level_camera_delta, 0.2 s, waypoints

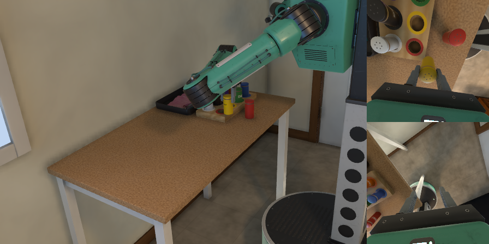R 461 576 2043, 0 100 1, 83 0 56, 61. L 149 661 1600, -1 100 0, 81 1 -59, 42. Base. Camera 779, -3 43 90, 100 8 0

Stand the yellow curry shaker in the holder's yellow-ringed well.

R500500501500500500500 L509500547501500501495 B500499500
